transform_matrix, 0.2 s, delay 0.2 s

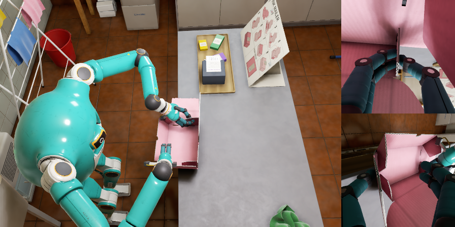R 455 -92 134, 0 60 -80, 0 80 60, 80, tips 0 -49 146, 12 48 147, -12 48 146. L 556 148 53, 71 1 -71, -2 100 1, 0, tips 0 6 145, 12 -8 146, -12 -8 146. Base. Camera 570 -673 1386, -7 54 -84, 100 2 -7
right matrix: -1.000 0.002 -0.001 0.455 0.001 0.798 0.603 -0.092 0.002 0.603 -0.798 0.134; gripper: 0.080; thumb: 0.000 -0.049 0.146; index: 0.012 0.048 0.147; middle: -0.012 0.048 0.146
left matrix: -0.706 -0.016 0.708 0.556 -0.007 1.000 0.015 0.148 -0.708 0.005 -0.706 0.053; gripper: 0.000; thumb: 0.000 0.006 0.145; index: 0.012 -0.008 0.146; middle: -0.012 -0.008 0.146
base: 0.000 0.000 0.000

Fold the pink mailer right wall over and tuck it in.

right matrix: -1.000 0.009 0.002 0.443 0.008 0.730 0.683 -0.156 0.004 0.683 -0.730 0.117; gripper: 0.079; thumb: 0.000 -0.048 0.146; middle: -0.012 0.048 0.147
left matrix: -0.705 -0.015 0.709 0.556 -0.006 1.000 0.016 0.147 -0.709 0.007 -0.705 0.053; thumb: 0.000 -0.016 0.132; index: 0.012 0.009 0.138; middle: -0.012 0.009 0.138
